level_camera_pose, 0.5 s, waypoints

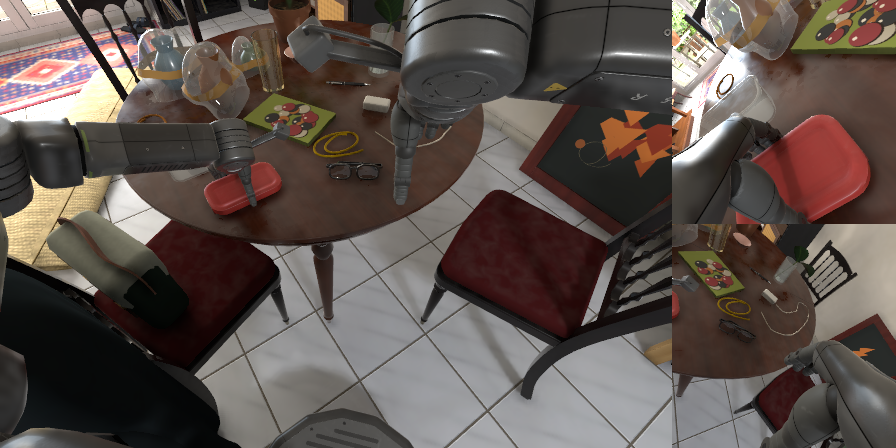R 82 281 312, 0 100 0, 22 0 98, 96, tips 15 -12 123, 21 106 124, 4 106 125, -13 107 122, -28 104 102. L -225 552 532, 0 100 0, 54 0 -84, 95, tips 15 10 124, 21 -100 125, 4 -100 126, -13 -100 121, -28 -95 107. Camera 1327, -1 80 60, 100 2 0
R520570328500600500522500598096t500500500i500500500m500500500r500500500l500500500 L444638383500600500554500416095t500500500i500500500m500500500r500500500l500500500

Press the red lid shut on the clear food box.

L443625384500600500554500416080t499483504i500509502m500505501r500505501l500501500
